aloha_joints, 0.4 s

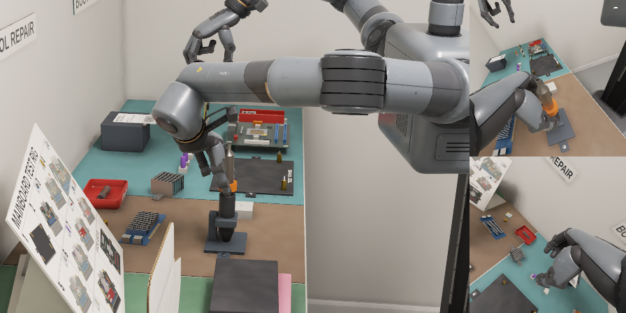R joints 35 103 -14 117 -87 69 -148, 486 -264 281, -1 0 -100, 100 5 -1, 48, tips 17 15 124, 26 79 124, 6 79 124, -13 40 66. L joints 92 60 -89 98 144 -66 -48, 473 68 133, -37 5 -93, 11 99 1, 45, tips 17 -16 123, 26 -78 125, 6 -77 124, -13 -40 66. Torso joints 594. Base. Camera 601 1472 696, -10 -94 -34, -100 9 3
[1.601, 1.049, -1.558, 1.719, 2.511, -1.158, -0.832, 0.47, 0.017, -0.016, 0.123, 0.026, -0.078, 0.125, 0.006, -0.077, 0.124, -0.013, -0.040, 0.066, 0.607, 1.806, -0.245, 2.040, -1.518, 1.212, -2.575, 0.50, 0.017, 0.015, 0.124, 0.026, 0.079, 0.124, 0.006, 0.079, 0.124, -0.013, 0.040, 0.066, 0.594, 0.000, 0.000, 0.000]

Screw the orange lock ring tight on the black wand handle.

[1.735, 1.309, -1.761, 2.084, 2.330, -0.624, -0.250, 0.47, 0.017, -0.016, 0.123, 0.026, -0.078, 0.125, 0.006, -0.077, 0.125, -0.013, -0.041, 0.066, 0.611, 1.800, -0.247, 2.036, -1.521, 1.217, -2.576, 0.49, 0.017, 0.015, 0.124, 0.026, 0.079, 0.125, 0.006, 0.079, 0.124, -0.013, 0.040, 0.066, 0.593, 0.000, 0.000, 0.000]
